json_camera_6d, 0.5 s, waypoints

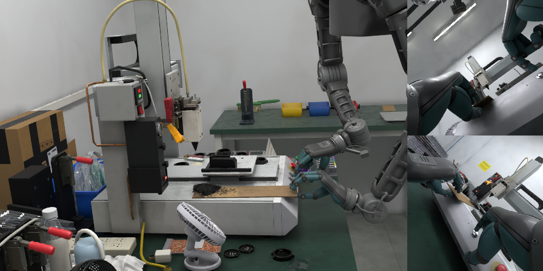R 327 131 1571, -45 84 30, -85 -30 -44, 34, tips 15 13 124, 16 80 125, 6 44 74, -10 40 66. L 269 158 1413, -94 27 22, 31 93 19, 15, tips 15 -32 124, 21 -61 126, 4 -61 126, -13 -62 121. Base. Camera 629, -7 -97 -24
{"right": {"position": [0.327, 0.131, 1.571], "rotation": [0.276, 0.453, -0.847, -0.849, -0.298, -0.436], "gripper": 0.034, "thumb": [0.015, 0.013, 0.124], "index": [0.016, 0.080, 0.125], "middle": [0.006, 0.044, 0.074], "ring": [-0.010, 0.040, 0.066]}, "left": {"position": [0.269, 0.158, 1.413], "rotation": [0.150, -0.243, 0.958, 0.309, 0.932, 0.188], "gripper": 0.015, "thumb": [0.015, -0.032, 0.124], "index": [0.021, -0.061, 0.126], "middle": [0.004, -0.061, 0.126], "ring": [-0.013, -0.062, 0.121]}, "base": [0.000, 0.000, 0.000]}

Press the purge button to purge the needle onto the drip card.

{"right": {"position": [0.328, 0.132, 1.571], "rotation": [0.276, 0.453, -0.847, -0.849, -0.298, -0.436], "gripper": 0.034, "thumb": [0.015, 0.013, 0.124], "index": [0.016, 0.081, 0.125], "middle": [0.006, 0.044, 0.074], "ring": [-0.010, 0.040, 0.066]}, "left": {"position": [0.270, 0.157, 1.414], "rotation": [0.150, -0.242, 0.959, 0.309, 0.932, 0.187], "gripper": 0.000, "thumb": [0.015, -0.041, 0.125], "index": [0.021, -0.051, 0.126], "middle": [0.004, -0.051, 0.126], "ring": [-0.013, -0.053, 0.122]}, "base": [0.000, 0.000, 0.000]}
